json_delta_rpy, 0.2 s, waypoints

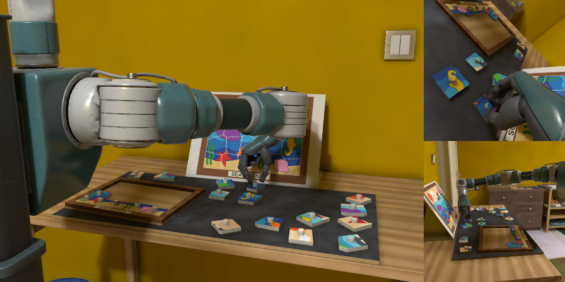R 624 -247 45, 0 -1 -100, -13 99 -1, 18, tips 15 30 124, 23 62 125, 6 64 125, -10 40 66, -21 39 60. Base. Camera -539 -505 432, 92 31 -23, 31 -95 -2

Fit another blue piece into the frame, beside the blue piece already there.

{"arm": {"position": {"x": -0.1, "y": 0.6, "z": -8.9}, "grip": 0.12, "thumb": {"thumb_x": 0.0, "thumb_y": 4.0, "thumb_z": 0.0}, "index": {"index_x": 0.0, "index_y": -4.0, "index_z": 0.0}, "middle": {"middle_x": 0.0, "middle_y": -4.0, "middle_z": 0.0}, "ring": {"ring_x": -0.1, "ring_y": -0.2, "ring_z": -0.6}, "little": {"little_x": 0.2, "little_y": -0.1, "little_z": 0.2}}, "base": {"forward": -0.1, "left": 0.1, "turn_left": 0.0}}
